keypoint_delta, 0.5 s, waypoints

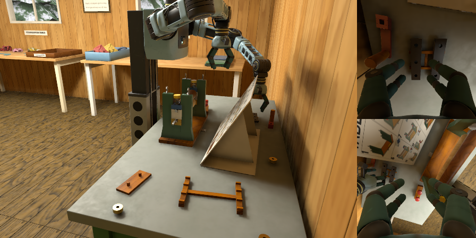R 195 182 1179, 1 100 0, -99 1 -14, 46, tips 18 -31 131, 19 31 131, -19 31 131, -19 -31 131. L 411 413 1251, -1 100 1, -97 -1 22, 46, tips 18 31 131, 19 -31 131, -19 -31 131, -19 30 131. Base. Camera 481, 0 36 93, 100 -1 0

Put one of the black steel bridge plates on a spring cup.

R500500500505500501496500500i500501500m500501500r500500500 L499528500507500498498499500t500500500i500500500m500499500r500500500 B500500500
